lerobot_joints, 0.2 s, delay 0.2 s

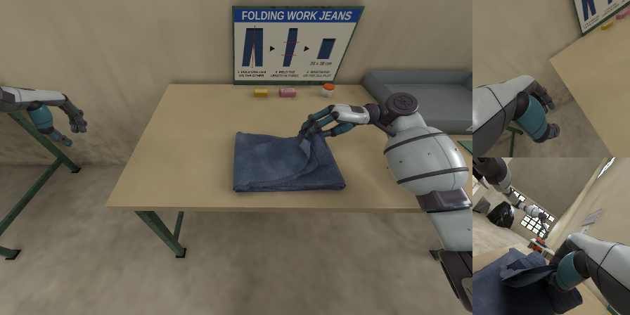R joints 61 41 -11 88 121 -86 -69, 695 -256 902, 1 67 -74, 1 74 67, 0, tips 21 51 151, 27 73 155, 5 71 155. L joints 64 91 -30 121 71 -60 35, 632 477 965, 0 0 -100, -100 1 0, 36, tips 21 -30 153, 30 -86 155, 6 -86 154. Torso joints 364. Base. Head 0 49. Camera 235 0 1311, 66 0 -75, 0 -100 0
{"right_j1.pos": 60.6, "right_j2.pos": 41.1, "right_j3.pos": -10.8, "right_j4.pos": 88.4, "right_j5.pos": 121.1, "right_j6.pos": -86.1, "right_j7.pos": -68.7, "right_grip.pos": 0, "right_thumb_x.pos": 20.9, "right_thumb_y.pos": 51.4, "right_thumb_z.pos": 151.2, "right_index_x.pos": 27.2, "right_index_y.pos": 72.7, "right_index_z.pos": 155.4, "right_middle_x.pos": 5.2, "right_middle_y.pos": 71.0, "right_middle_z.pos": 154.6, "left_j1.pos": 63.8, "left_j2.pos": 91.0, "left_j3.pos": -29.5, "left_j4.pos": 120.8, "left_j5.pos": 71.4, "left_j6.pos": -59.8, "left_j7.pos": 35.3, "left_grip.pos": 30, "left_thumb_x.pos": 21.0, "left_thumb_y.pos": -29.9, "left_thumb_z.pos": 153.3, "left_index_x.pos": 29.8, "left_index_y.pos": -86.2, "left_index_z.pos": 154.5, "left_middle_x.pos": 5.7, "left_middle_y.pos": -86.5, "left_middle_z.pos": 154.4, "t1.pos": 364.1, "forward.pos": 0.0, "left.pos": 0.0, "turn_left.pos": 0.0, "pan.pos": 0.0, "tilt.pos": 48.6}

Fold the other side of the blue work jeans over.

{"right_j1.pos": 59.2, "right_j2.pos": 40.8, "right_j3.pos": -9.8, "right_j4.pos": 86.5, "right_j5.pos": 122.4, "right_j6.pos": -87.4, "right_j7.pos": -71.0, "right_grip.pos": 0, "right_thumb_x.pos": 25.5, "right_thumb_y.pos": 79.1, "right_thumb_z.pos": 138.4, "right_index_x.pos": 29.0, "right_index_y.pos": 48.0, "right_index_z.pos": 145.2, "right_middle_x.pos": 6.3, "right_middle_y.pos": 60.1, "right_middle_z.pos": 148.8, "left_j1.pos": 63.8, "left_j2.pos": 91.0, "left_j3.pos": -29.5, "left_j4.pos": 120.8, "left_j5.pos": 71.4, "left_j6.pos": -59.7, "left_j7.pos": 35.3, "left_grip.pos": 30, "left_thumb_x.pos": 21.1, "left_thumb_y.pos": -29.8, "left_thumb_z.pos": 153.3, "left_index_x.pos": 29.7, "left_index_y.pos": -86.3, "left_index_z.pos": 154.5, "left_middle_x.pos": 5.8, "left_middle_y.pos": -86.5, "left_middle_z.pos": 154.3, "t1.pos": 364.1, "forward.pos": 0.0, "left.pos": 0.1, "turn_left.pos": 0.0, "pan.pos": 0.0, "tilt.pos": 48.6}
